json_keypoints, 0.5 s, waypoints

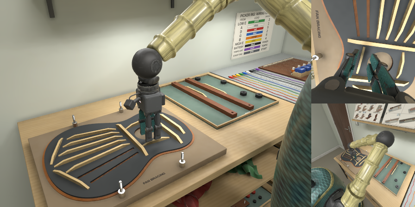R 557 132 75, 0 0 -100, 95 -32 0, 34. Base. Camera 62 554 501, 66 -60 -45, -68 -73 -2
{"arm": {"points": [557.6, 132.4, 194.9, 531.9, 140.7, 75.0, 582.7, 123.4, 74.9]}, "base": [0.0, 0.0, 0.000]}

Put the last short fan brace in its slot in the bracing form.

{"arm": {"points": [603.1, -41.0, 209.9, 587.4, -19.9, 89.8, 619.8, -62.3, 90.0]}, "base": [0.0, 0.1, 0.000]}
